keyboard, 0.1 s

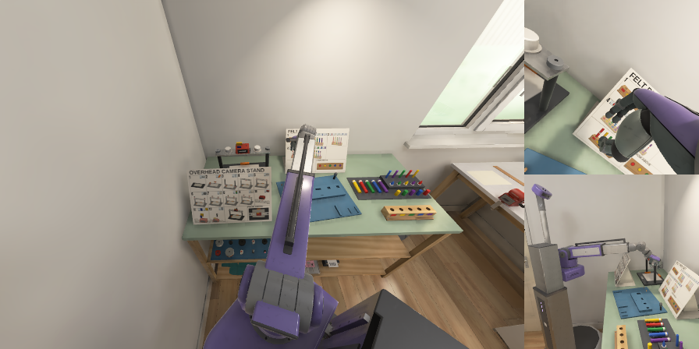R 191 630 866, -2 100 3, -7 -4 100, 34, tips 15 23 122, 24 72 123, 6 72 123, -9 31 78, -18 32 70. Base. Head -49 44. Camera 1668, 0 69 72, 100 0 0

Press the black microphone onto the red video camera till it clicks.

> d22 f6 s2
